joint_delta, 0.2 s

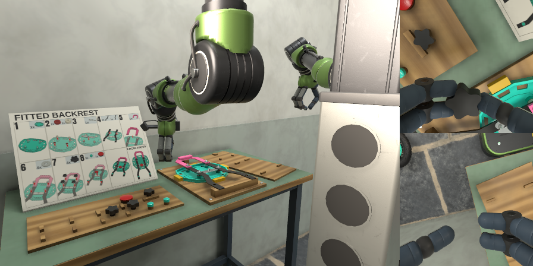R joints 29 -15 128 -37 -95 -120, 307 -425 251, 0 -1 -100, 15 99 -1, 23, tips 0 -20 129, 12 20 131, -12 20 131. L joints -9 -10 100 22 -56 143, 443 132 104, 0 1 -100, 78 -63 -1, 18, tips 0 18 129, 12 -17 130, -12 -17 130. Torso joints 825. Base. Camera -286 511 355, 80 -56 -19, -57 -82 0

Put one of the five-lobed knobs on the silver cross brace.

R500500500500500500499t500500500i500499500m500499500 L361529468416546655485t500495498i500506497m500505498 B500500500
